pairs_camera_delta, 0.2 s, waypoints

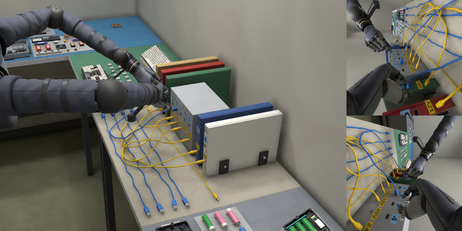R -17 -34 1662, 65 39 65, -44 -50 74, 10, tips 15 29 125, 15 65 126, 6 43 74, -10 41 66, -22 39 59. L -55 -96 1840, 72 47 51, -32 -43 85, 8, tips 19 -31 124, 15 -64 126, 6 -45 63, -10 -43 56, -22 -42 51. Base. Camera 983, 1 -86 -50

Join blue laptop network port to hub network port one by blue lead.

R: position x=+1 y=+12 z=-10 rotation rx=+0.0 ry=+3.5 rz=+2.0 grip=+1 thumb thumb_x=+0 thumb_y=+0 thumb_z=+0 index index_x=+0 index_y=+0 index_z=+0 middle middle_x=+0 middle_y=+0 middle_z=+0 ring ring_x=+0 ring_y=+0 ring_z=+0 little little_x=+0 little_y=-1 little_z=-1 | L: position x=-12 y=-9 z=-9 rotation rx=+0.0 ry=-1.7 rz=-1.0 grip=+1 thumb thumb_x=-3 thumb_y=+2 thumb_z=+0 index index_x=+0 index_y=-1 index_z=+0 middle middle_x=+0 middle_y=+3 middle_z=+4 ring ring_x=+0 ring_y=+3 ring_z=+3 little little_x=+1 little_y=+2 little_z=+5 | base forward=+0 left=+0 turn_left=+0.0
